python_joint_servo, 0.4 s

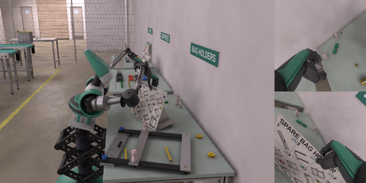R joints 119 27 -66 94 83 -88 34, 537 10 270, -1 0 -100, 83 56 -1, 0, tips 16 38 124, 21 51 126, 7 49 124, -13 47 122, -27 48 109. L joints 141 83 -80 85 89 -98 1, 478 516 307, 0 1 -100, -100 0 0, 44, tips 15 -18 125, 21 -76 125, 4 -76 125, -13 -77 121, -28 -78 110. Torso joints 131. Base. Camera 272 -1842 821, 8 95 -30, 100 -8 0
right.servo_j([2.079, 0.465, -1.159, 1.645, 1.451, -1.539, 0.599])
right.gripper.move(0.000)
right.move_thumb(0.016, 0.038, 0.124)
right.move_index(0.021, 0.051, 0.126)
right.move_middle(0.007, 0.049, 0.124)
right.move_ring(-0.013, 0.047, 0.122)
right.move_little(-0.027, 0.048, 0.109)
left.servo_j([2.452, 1.454, -1.394, 1.479, 1.548, -1.704, 0.014])
left.gripper.move(0.044)
left.move_thumb(0.015, -0.018, 0.125)
left.move_index(0.021, -0.076, 0.125)
left.move_middle(0.004, -0.076, 0.125)
left.move_ring(-0.013, -0.077, 0.121)
left.move_little(-0.028, -0.078, 0.110)
torso.move(0.131)
base.move(0.000, 0.000, 0.000)

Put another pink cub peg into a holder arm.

right.servo_j([2.062, 0.393, -1.214, 1.511, 1.407, -1.460, 0.534])
right.move_thumb(0.015, 0.073, 0.105)
right.move_index(0.018, 0.026, 0.113)
right.move_middle(0.005, 0.041, 0.120)
right.move_ring(-0.012, 0.043, 0.120)
right.move_little(-0.026, 0.048, 0.109)
left.servo_j([2.453, 1.452, -1.393, 1.477, 1.548, -1.705, 0.014])
left.gripper.move(0.043)
left.move_thumb(0.015, -0.017, 0.125)
left.move_middle(0.003, -0.076, 0.125)
left.move_ring(-0.013, -0.076, 0.121)
left.move_little(-0.028, -0.079, 0.110)
